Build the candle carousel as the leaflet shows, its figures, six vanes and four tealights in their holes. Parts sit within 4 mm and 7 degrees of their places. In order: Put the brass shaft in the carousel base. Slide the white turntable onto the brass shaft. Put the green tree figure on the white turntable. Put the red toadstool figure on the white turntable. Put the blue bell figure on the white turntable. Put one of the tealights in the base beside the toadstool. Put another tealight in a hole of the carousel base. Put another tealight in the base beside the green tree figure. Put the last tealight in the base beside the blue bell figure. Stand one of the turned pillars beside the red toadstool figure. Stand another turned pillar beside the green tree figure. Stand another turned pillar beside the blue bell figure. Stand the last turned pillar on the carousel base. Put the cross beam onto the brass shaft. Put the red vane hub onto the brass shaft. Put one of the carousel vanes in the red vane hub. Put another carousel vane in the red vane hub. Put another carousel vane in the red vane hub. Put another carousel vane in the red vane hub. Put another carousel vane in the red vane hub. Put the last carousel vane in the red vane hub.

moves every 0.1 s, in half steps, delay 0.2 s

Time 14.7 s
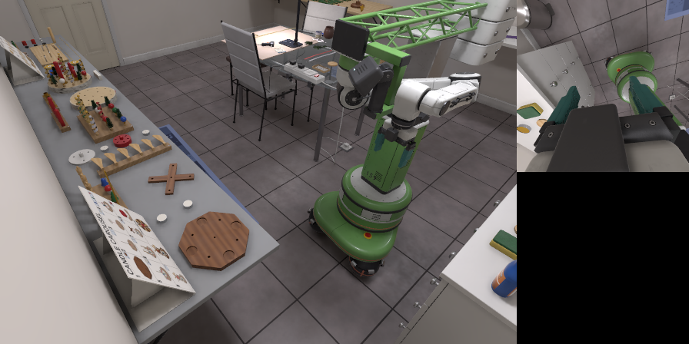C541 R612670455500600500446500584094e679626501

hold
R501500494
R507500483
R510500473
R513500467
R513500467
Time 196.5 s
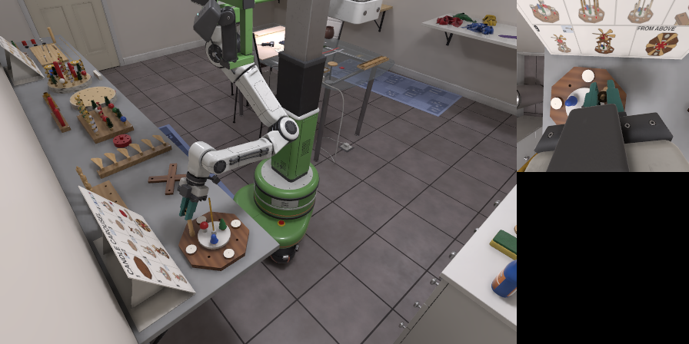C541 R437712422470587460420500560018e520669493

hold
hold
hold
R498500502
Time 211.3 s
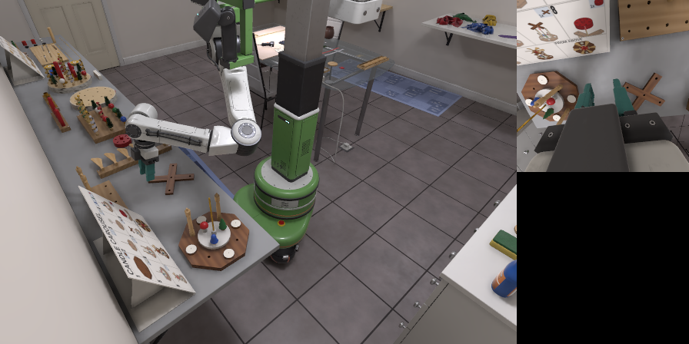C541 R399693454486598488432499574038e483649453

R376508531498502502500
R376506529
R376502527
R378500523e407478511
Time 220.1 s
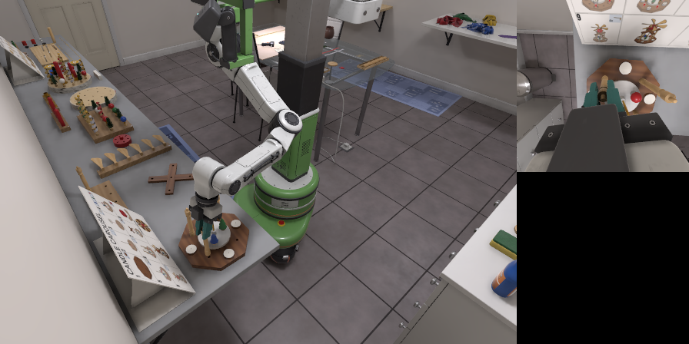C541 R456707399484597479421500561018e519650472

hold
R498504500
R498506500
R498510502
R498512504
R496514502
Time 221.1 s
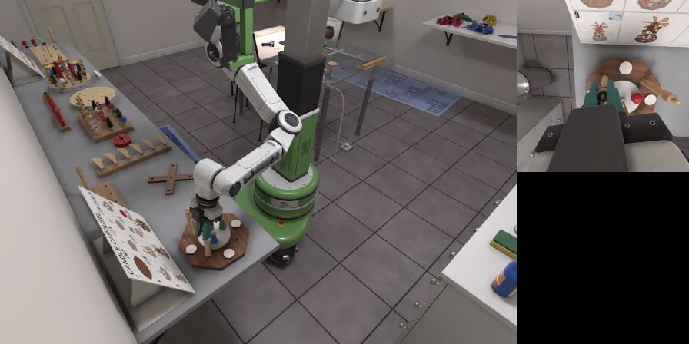C541 R456709400484597479421500561018e519651473

R498516500
R496512500
R496508500
R496506500
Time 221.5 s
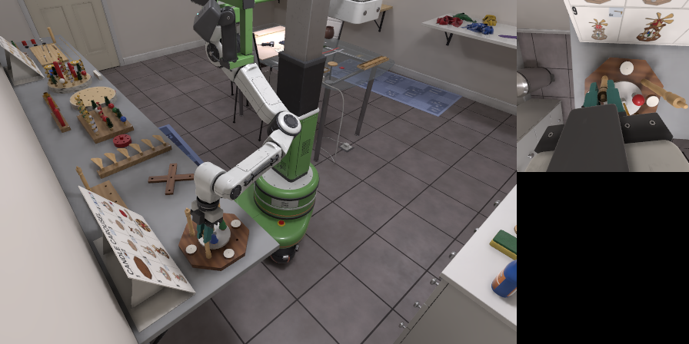C541 R456713400485597479421500561018e519653474

hold
hold
R496506500500500500514
hold
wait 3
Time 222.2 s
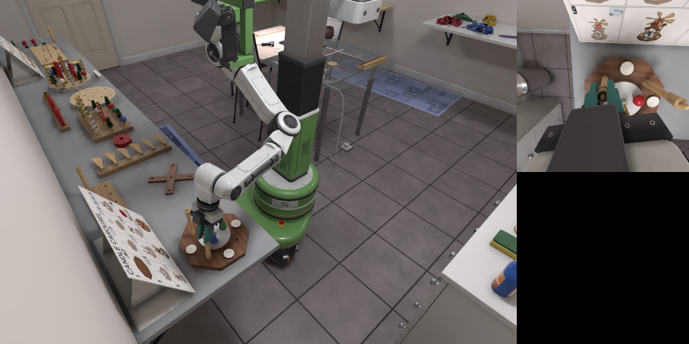C541 R456713400484597479421500561021e518653473

hold
R498498502
R498492504
R501480506e516484503
R503466508
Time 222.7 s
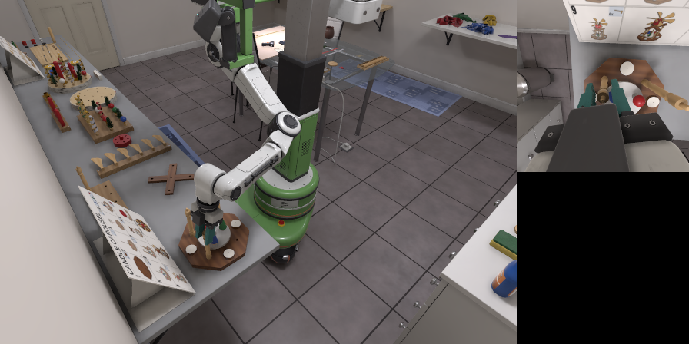C541 R456713400484597479421500561032e518653474

R503456512
R495452516
R480452522
R461456530
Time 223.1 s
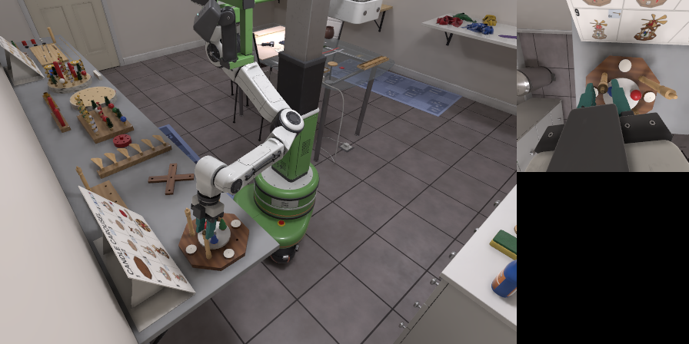C541 R457706401484597479421500561032e521649474

R436464542500500500506
R412474552e482492478
R395480560502502500500
R385486565502504500500
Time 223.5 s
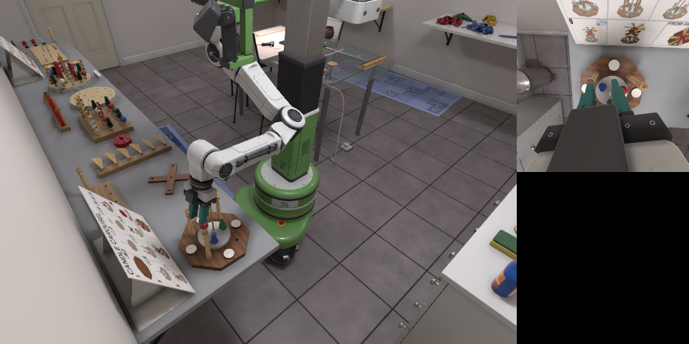C541 R452697406484596479420500561032e521647472

R382492569502506500500
R382496569500506498500e443504465
R382500569500506500500e437502466
R382504571500508500500
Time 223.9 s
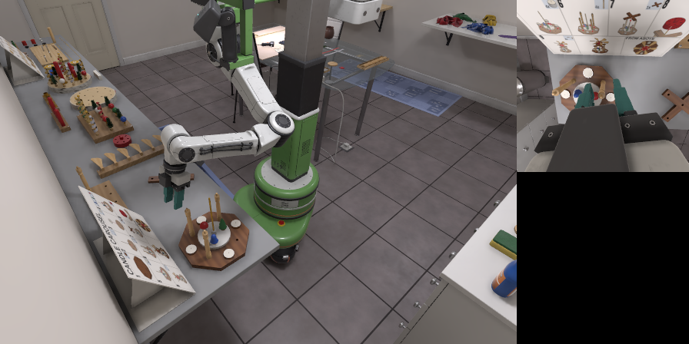C541 R427692421484597480422500562038e510648463

R382506571500508500500
R382506569500508500500
R382506569502506500500e414504480
R382508569502506500500e410500484
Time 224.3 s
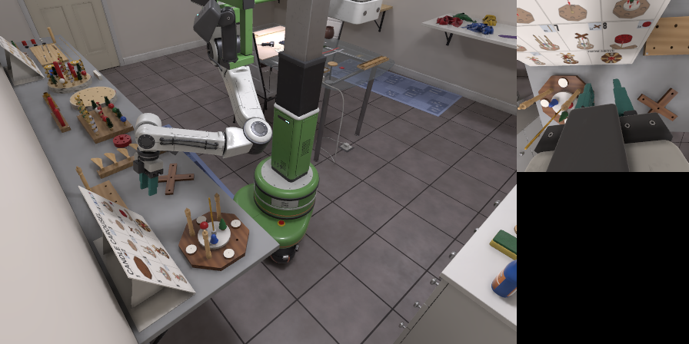C541 R406692434483597480425500566038e491649455

R382508567500508500500e407500490
R382508567500508500500e405502497
R382506567500506502500e404498503
R381506565500506502500e402494509
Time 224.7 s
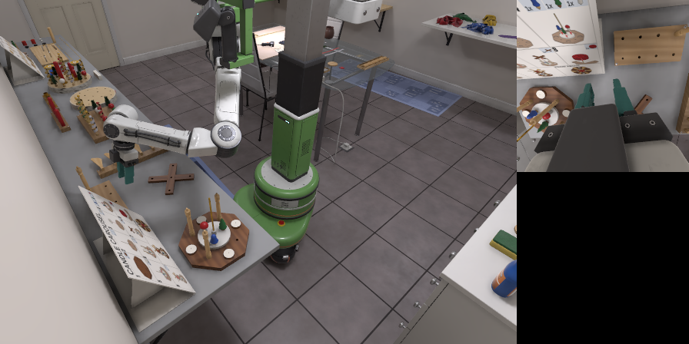C541 R378693451483597482429500570038e466650451

R379506563500506500500e401490515
R379504563500506500500e402486523
R381504561498506502500e406484529
R384504555498506502500e415482532
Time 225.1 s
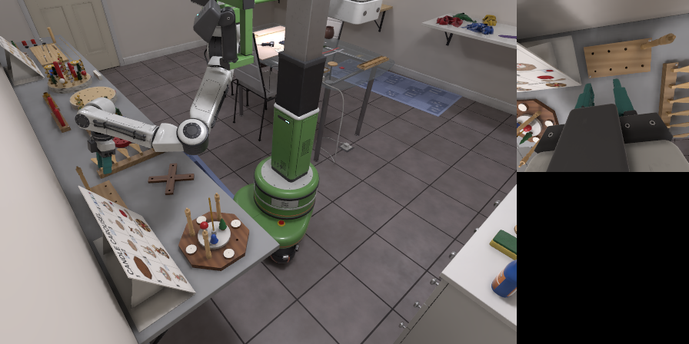C541 R354694465482597483432500573038e440648454

R398508545500506502500e428484531
R415510536e446484525
R438514522500502502500e469492517
R461518510
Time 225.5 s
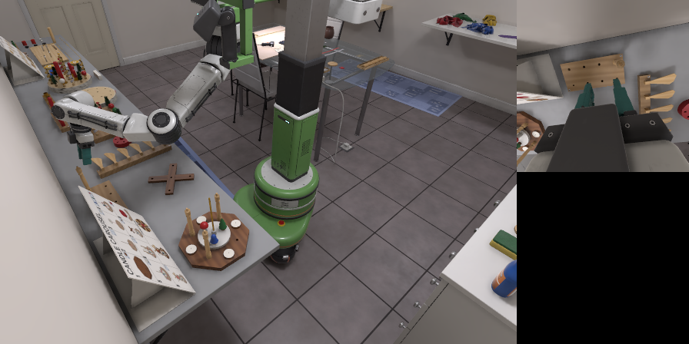C541 R331694477481597484435500576038e417644463

R478518502
R488514499
R494510499
hold
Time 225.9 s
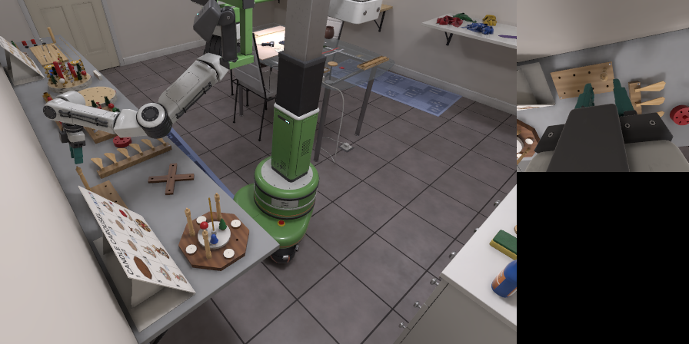C541 R322696480481597484436500576038e410643468

hold
hold
hold
hold
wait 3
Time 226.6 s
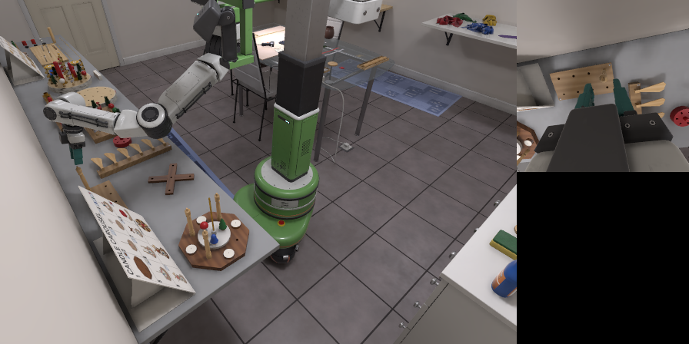C541 R322697480480597484436499576038e410644468

hold
R494506499
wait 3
R494512501
R494520499
R492532497500502498500
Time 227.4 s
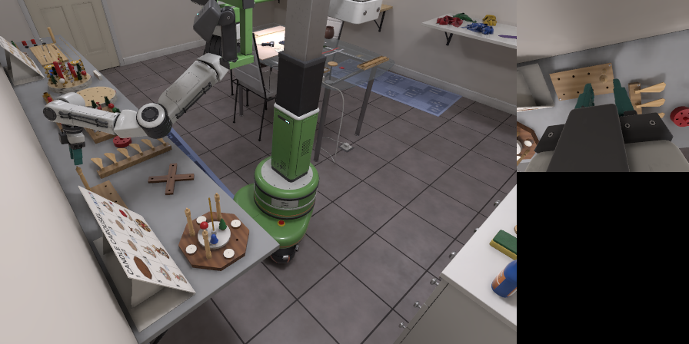C541 R321698480480597484436499576038e410644468

R487542493
R485550493
R487554493498500500500
R487548493
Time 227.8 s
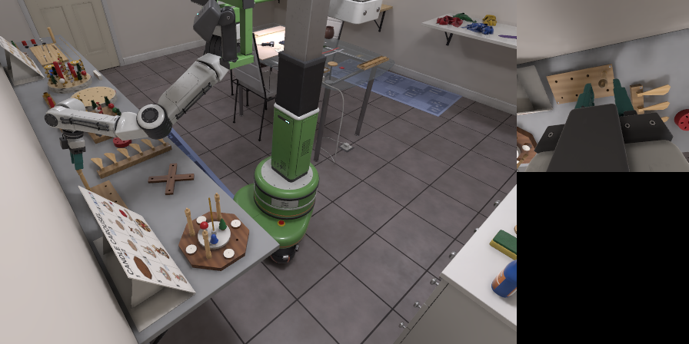C541 R320704479481597484436500577038e409646470

R489536493500500500462
R491522495
R494514499
hold
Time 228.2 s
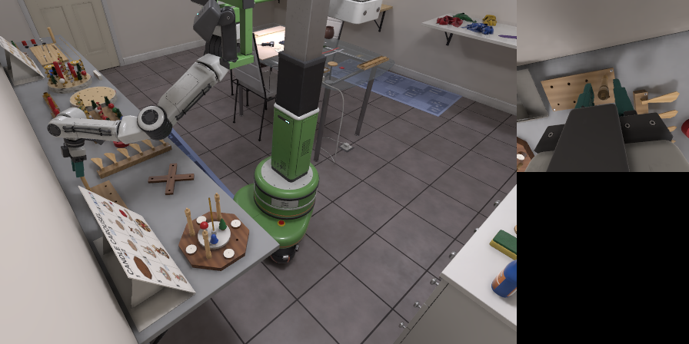C541 R319712478481597484436500577038e408649473

hold
hold
hold
hold
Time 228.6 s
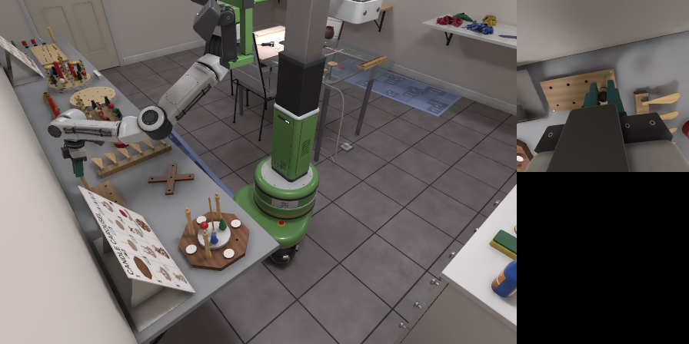C541 R319713478481597484436500577018e408649474

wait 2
R494502501
R496498500
R496490498
R500484498
R510478495e531492467
R523476490e544494458
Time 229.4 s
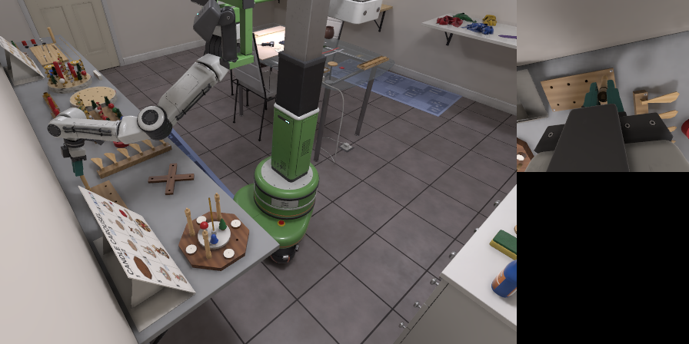C541 R319711478481597484436500577018e408649473

R546476480e564502450
R568478474e587508444
R589480468e609512440
R603482466e621514443
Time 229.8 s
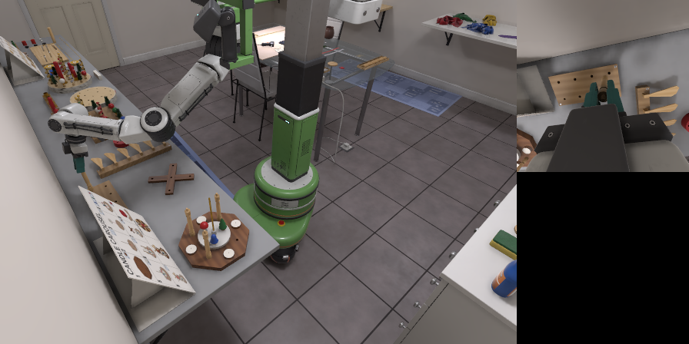C541 R325705476480597484436500577018e414648468

R613482464e632514448
R615482463e637510457
R617484465e640508467
R617484465e640504475
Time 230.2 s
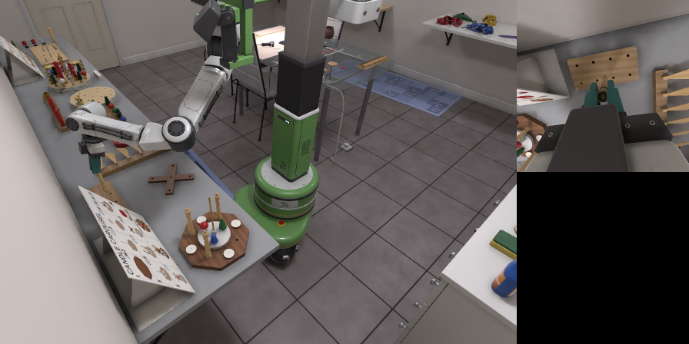C541 R346700469480597483436500577018e434650457

R617484465e643500485
R617482465500498498500e644496495
R617482465e647494505
R617484465500496498500e648490513
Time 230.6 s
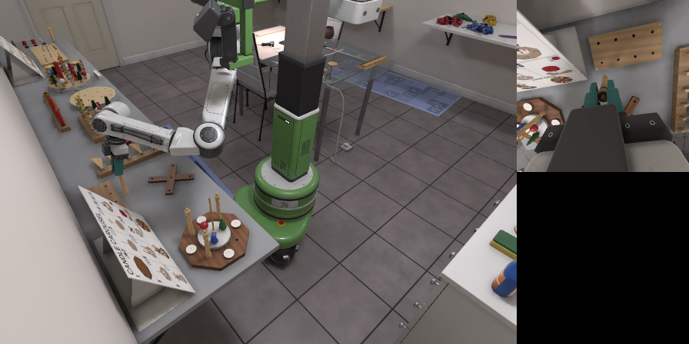C541 R371696461480597483436500577018e460651452

R617482463500494498500
R617482463502494498500
R617482463502494498500
R617482461500492500500
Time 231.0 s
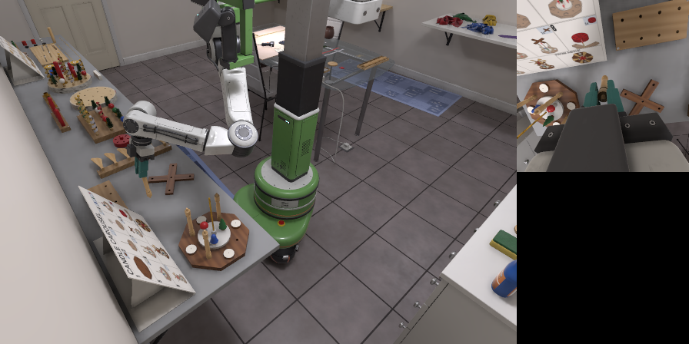C541 R397691453480596482434500575018e486650454

R617482459500490500500e632474564
R617482457500490498500
R614484455500490498500
R612486454500490500500
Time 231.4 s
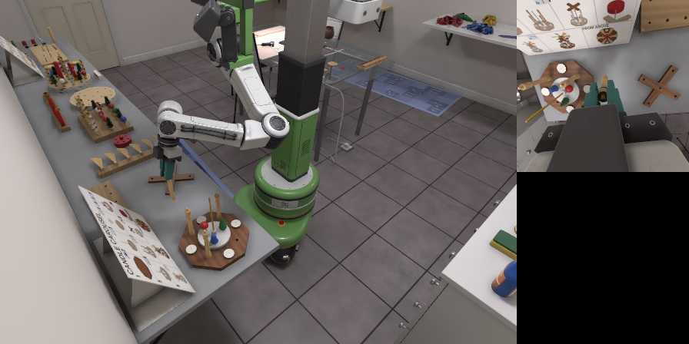C541 R422687445481596482430500571018e511647464

R612490452500490500500
R612496450500490498500e575478577
R608506448500490498500e561482571
R602518447500492498500e548492564
